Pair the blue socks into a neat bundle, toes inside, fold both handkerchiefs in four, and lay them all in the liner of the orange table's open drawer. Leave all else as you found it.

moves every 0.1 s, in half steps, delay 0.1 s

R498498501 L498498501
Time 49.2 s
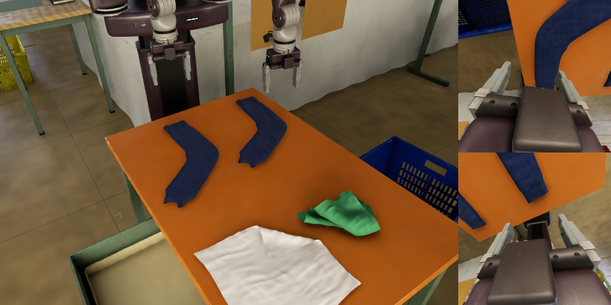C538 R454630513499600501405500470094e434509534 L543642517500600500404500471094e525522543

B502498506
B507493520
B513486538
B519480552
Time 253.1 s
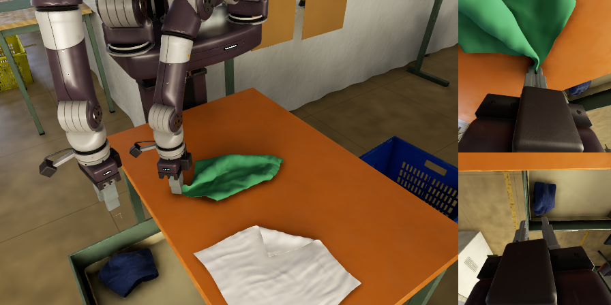C538 R433645395500600500568500426030e433522419 L465669426500600500483500402004e481555464

hold
L501498504
hold
hold
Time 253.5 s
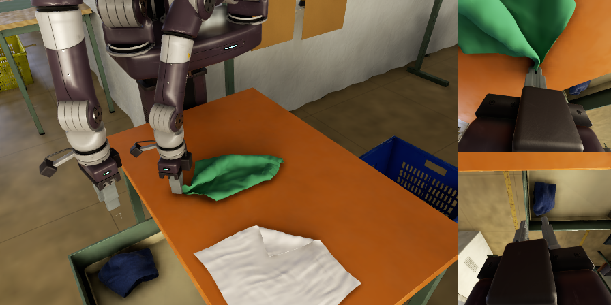C538 R433645395500600500568500426030e433522419 L465669426500600500483500402002e482555464

L500498503500500500504
hold
hold
hold
L501498502
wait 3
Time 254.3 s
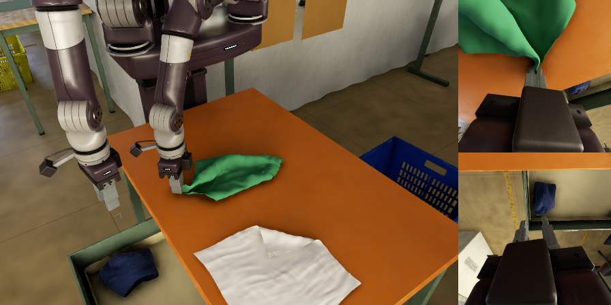C538 R433645395500600500568500426030e433522419 L465669426500600500483500402002e482555464

R509500514500498500500 L504468507500504500500
R518502524500494500500 L510440512500512500500
R524502532500490500500 L518430521500526500500
R527504535500490500500 L527436532500540500500
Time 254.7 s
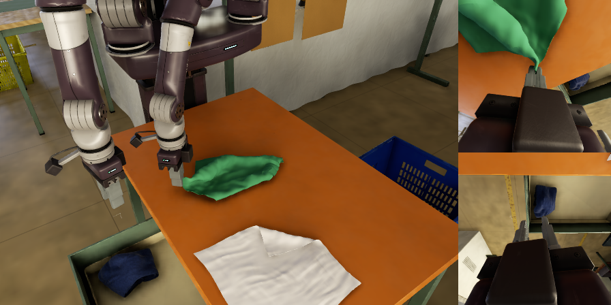C538 R435646398500600500570500429030e435521419 L467659428500600499473499404002e483544465

R528506536500490500500 L529446538500548497500
R528506536500490500500 L529456538500552497500
R530504535500490500500 L531458537502552499500
R530504535500490500500 L531458537502550499500
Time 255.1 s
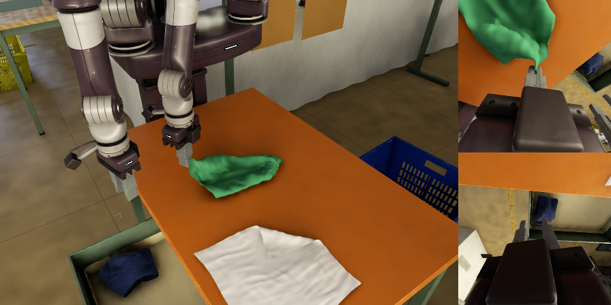C538 R441647405500600500575500434030e440521420 L473649436500600499441499419002e486532469

R531504537500490500500e527502495 L532462538502552499500e510474512
R533504535500492500500e515500496 L532466538500552500500e519456513
R531506534500492500500 L533474535500550500500
R531506534500492500500 L534480534500550500500
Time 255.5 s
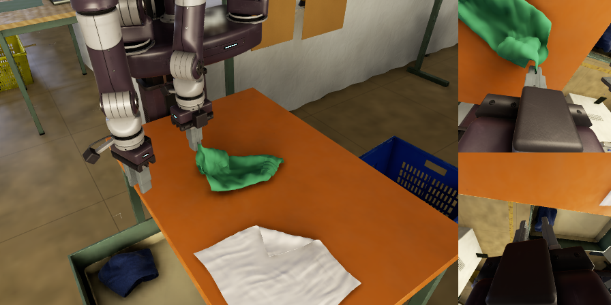C538 R447648412500600500579500439030e445521419 L479643442500600499418499443002e489524472

R531504534500492500500 L534490534502552499500
R531502537500492500500 L536494533500552500500
R530504535499494498500 L537500531500550500500
R531504534499494498500 L537500531500550500500
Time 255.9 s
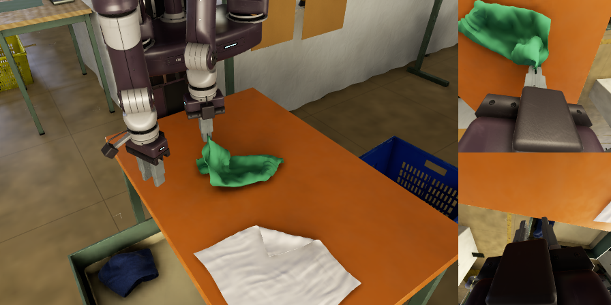C538 R454650419500600500583500444030e454523421 L487641450499600499402499481002e494519473

R531504537500492500500 L537500531502552499500
R531504534500492500500 L536500530500552497500
R531506534500492500500 L536500530499550498500
R530506535500494500500 L536500533500550500500
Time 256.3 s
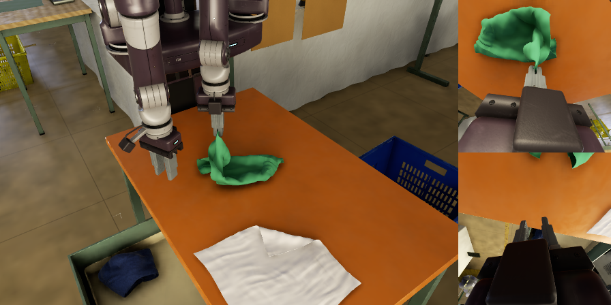C538 R460651425500600500585500448030e460524423 L494641455500600500401500514002e498517474

R528504534500494500500 L537500531500552500500
R527502529502494499500 L537500531500552500500
R522502526502494499500 L534500531500550500500
R517502520 L532500528500546500500
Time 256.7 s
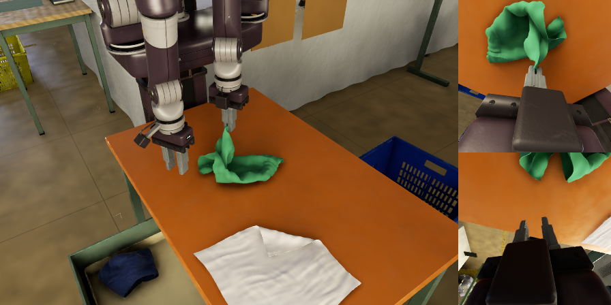C538 R466652432500600500588500452030e469525427 L502642462500600500415500553002e504516474

R509500514499498498500 L521500519500530500500
Re509502495
hold
hold
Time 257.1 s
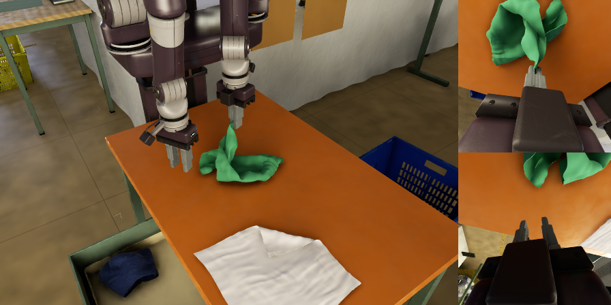C538 R468652434500600500588500453030e471526427 L505642464500600500423500564002e506516474

hold
hold
hold
hold
R514500514500494500500 L514508514500506500500
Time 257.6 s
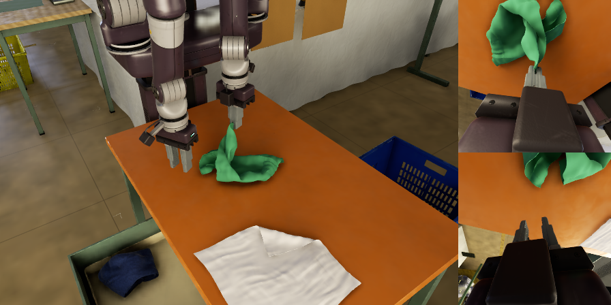C538 R467653433500600500588500453030e471526427 L505642464500600500423500564002e506516474

R528502526500490500500 L530516527500510500500e524514498
R536504533500488500500 L537520534500512500500e531518497
R537504534500488500500 L537520534500512500500e531518497
R534502534500486500500e523504517 L534518531500512500500e533518496
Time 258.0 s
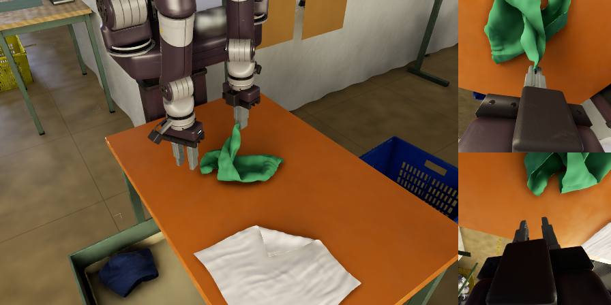C538 R473653438500600500591500459030e479527433 L511646469500600500428500569002e511519473

R530504532500488500500e540506529 L534520531500512500500
R530504529500488500500 L533518530499512498500
R529502528500490500500 L529516528499510498500
R516500518 L517510517500506500500
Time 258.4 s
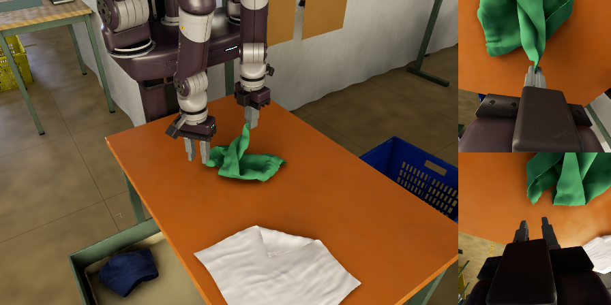C538 R480654444500600500595500468030e487528439 L518650475499600500434500575002e519523472

hold
R498500501
L498498501
hold
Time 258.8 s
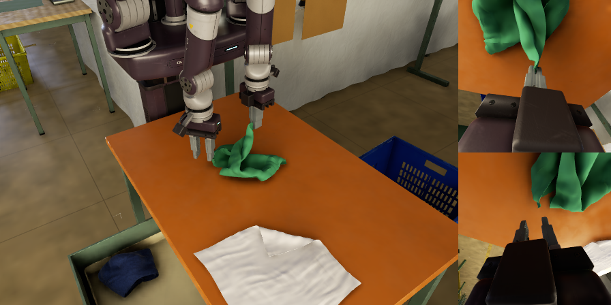C538 R481655446500600500595500469030e487528440 L520651476499600500435500576002e520524471

R501498502500498500500
hold
hold
hold
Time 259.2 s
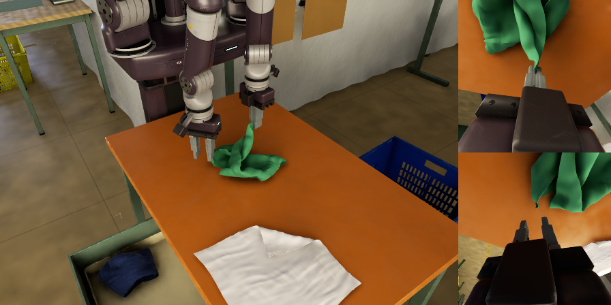C538 R481655446500600500595500470030e487528440 L520651476499600500435500576002e520524471

R488484492497520497500 L503474497
R479468484496538495500 L508450494
R476460481496544493500 L509432492
R479462481496544493500 L510426494
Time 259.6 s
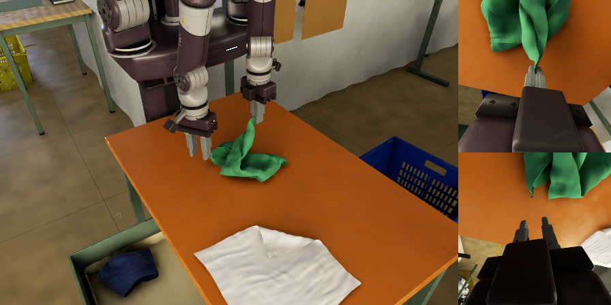C538 R478649443503600498587496450030e481523439 L521642475499600500435500576002e521515477

R484464485494544492500 L512422492
R490466485492544491500e487482503 L512420490e500434568
R495470488491544486500e472474510 L514420488e502466546
R499472490491542484500e468478522 L512422487
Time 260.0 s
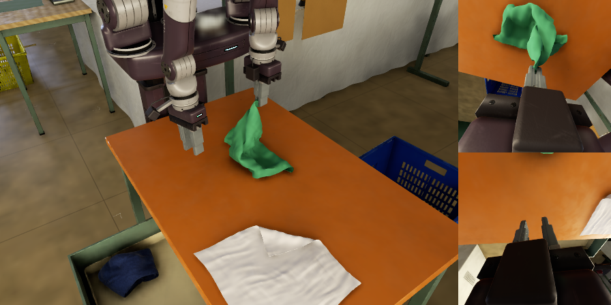C538 R476643440507599492569489428030e477517438 L523628473500600499435500576002e521504487

R502474490490540482500e474482525 L515424484
R506476492490540482500e486488517 L517426477
R512478495490538479500e487490522 L521428469499500498500e499482530
R515480496491538477500e488496520 L523432462
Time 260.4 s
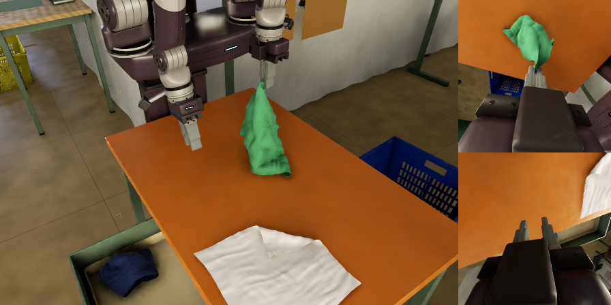C538 R477638437517597481542476412030e472513443 L527612468500600500435500576002e521494499

R516482494492536472500 L523438459497500500500e500490534
R520482496494534471500e499504508 L525438455
R523482499493532470500 L525436455
R527484498494532468500 L526438457497500500500
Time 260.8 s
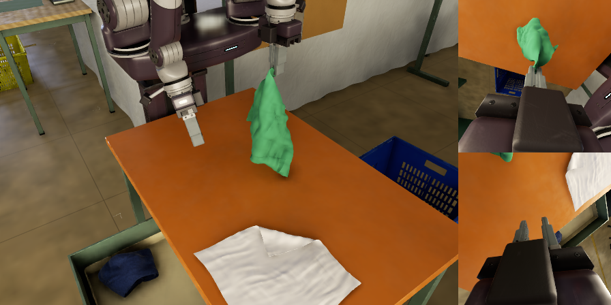C538 R481634436529591470512465407030e470513446 L532598459500600498435501576002e522490506

R528488500497530466500 L528442455496500498500
R531486500499528464500 L527442454496500498500
R534486500499526462500 L527448448496500498500
R540488500500524460500 L530456443493500498500
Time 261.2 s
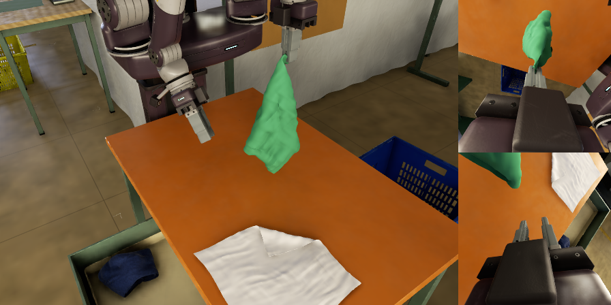C538 R487632435542581460482464408030e473517447 L538586450501600496435503576002e523489507

R548490501502520459500 L535466436489502496500
R558492503504516458500 L537476432488500495500
R571494503505512456500 L537480429485500494500
R582496504507508455500 L537482429485500494500
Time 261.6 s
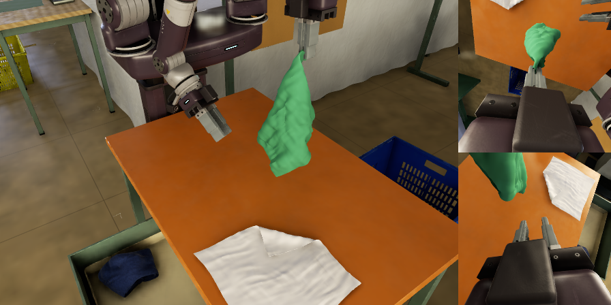C538 R498630435558567454460475412030e479524449 L546580435503599490435510576002e525491502

R583498505507504455500 L534484435485500494500
R582498507507502455500 L531486440485500494500
R569498504507502462500 L525490452488500495500
R554498504505500472500 L518492466492500496500
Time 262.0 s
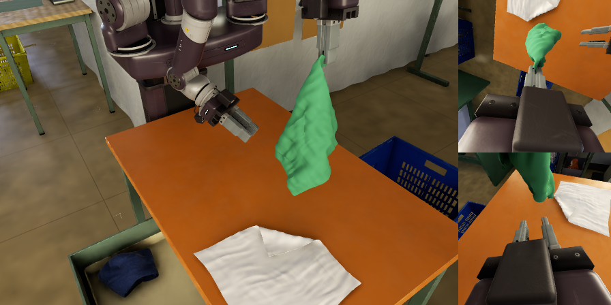C538 R516630436575548454451493413030e486535453 L553577422506598480436519574002e528495495

R529498504503500485500 L509494482
hold
hold
hold
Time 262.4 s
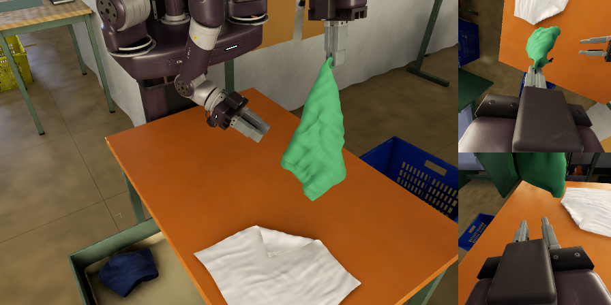C538 R521630436579541455450500413030e489539454 L555576418507597478436522574002e529497493

hold
hold
R499500498 L498500501
hold
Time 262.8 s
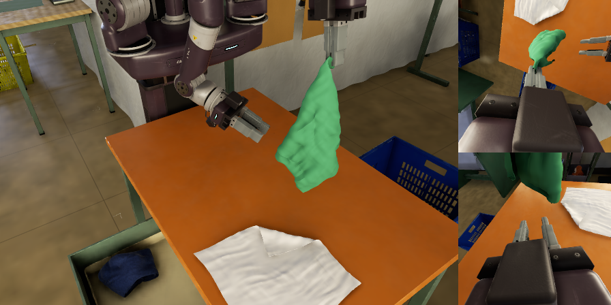C538 R521630436579541455450500413030e489540454 L555576418507597478436522574002e529497493

hold
R498498501
hold
hold
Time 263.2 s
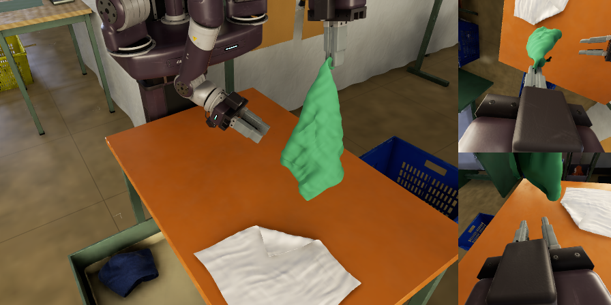C538 R521630436579541455450500413030e489540454 L555576418507597478436522574002e529497493

hold
hold
hold
hold
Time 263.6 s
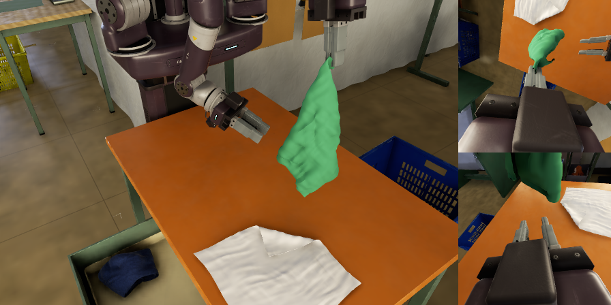C538 R521630436579541455450500413030e489539454 L555576418507597478436522574002e529497493

hold
hold
hold
hold
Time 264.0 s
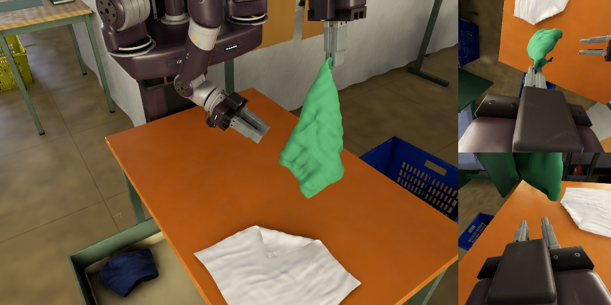C538 R521630436579541455450500413030e489539454 L555576418507597478436522574002e529497493

hold
hold
hold
hold
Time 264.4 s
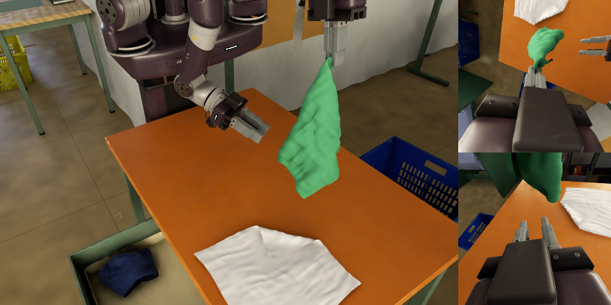C538 R521630436579541455450500413030e489539454 L555576418507597478436522574002e529497493

hold
hold
hold
hold
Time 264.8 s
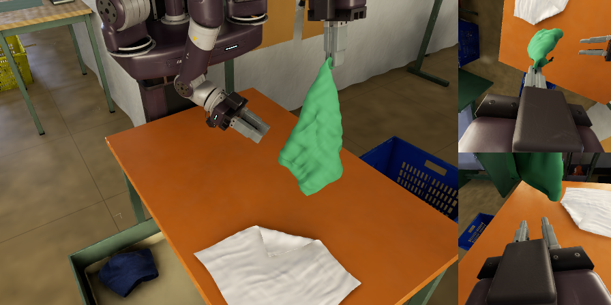C538 R521630436579541455450500413030e489539454 L555576418507597478436522574002e529497493

hold
hold
hold
hold
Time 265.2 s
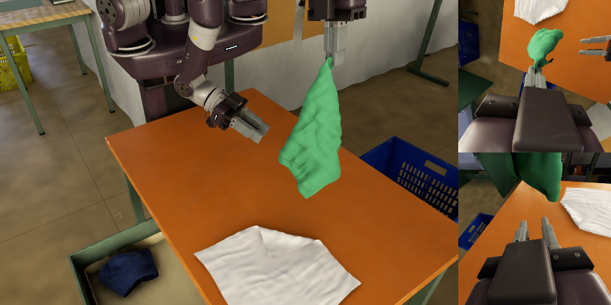C538 R521630436579541455450500413030e489539454 L555576418507597478436522574002e529497493

hold
hold
hold
hold
hold
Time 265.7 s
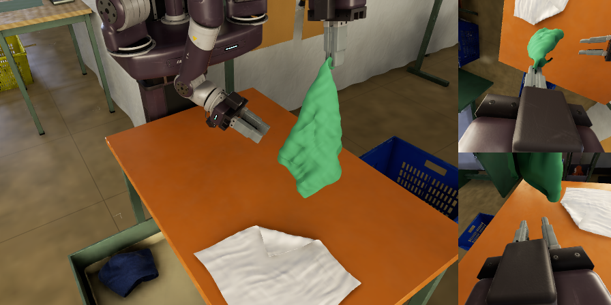C538 R521630436579541455450500413030e489539454 L555576418507597478436522574002e529497493

hold
hold
hold
hold
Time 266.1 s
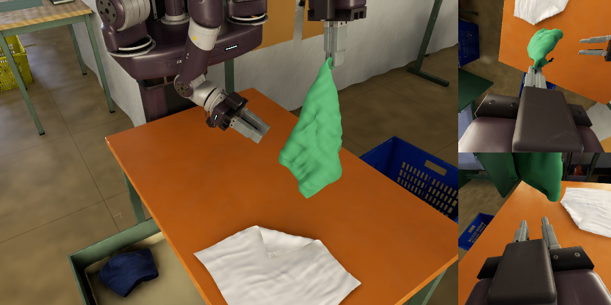C538 R521630436579541455450500413030e489539454 L555576418507597478436522574002e529497493

hold
hold
R519484497498498494503
R540468495495496491500
R549462493494496490500 L498498501
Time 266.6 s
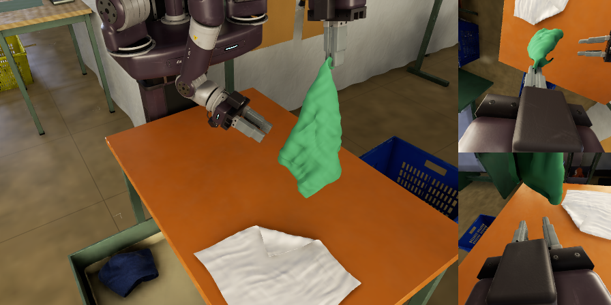C538 R525627435581538455451500413033e489538455 L555576418507597478436522574002e529497493

R549460493494496490500
R549462493494496490500
R549462493494496490500
R549464490495496488500
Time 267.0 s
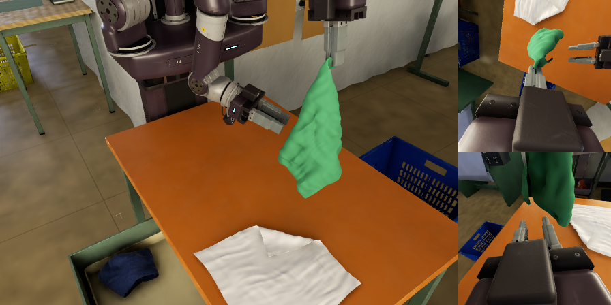C538 R535621433584531456454500411033e490535456 L555576418507597478436522574002e529497493

R549468487495496488500
R550486484
R550500481
R544506481
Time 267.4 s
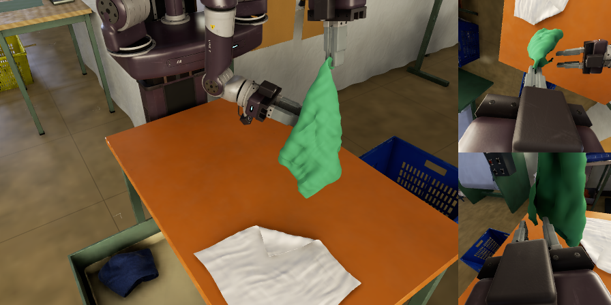C538 R546616430587524457455500410033e491533457 L555576418507597478436522574002e529497493

R534506484
R516504491
hold
hold
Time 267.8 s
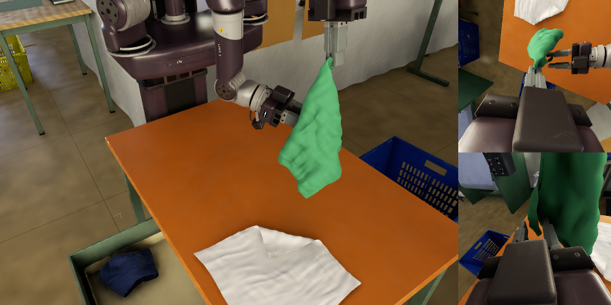C538 R552618427587524457455500410033e493535456 L555576418507597478436522574002e529497493

hold
hold
R498498501499500498500
R503500500
R506500498
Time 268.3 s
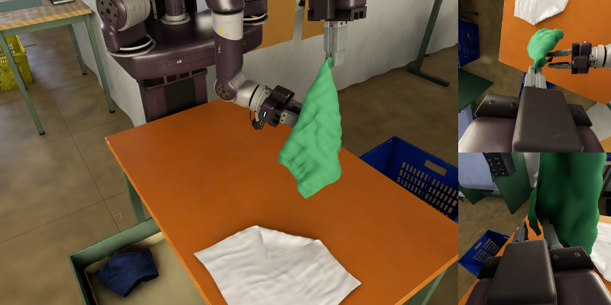C538 R552618427587524457455500410033e493535456 L555576418507597478436522574002e529497493

R506500498
hold
hold
hold
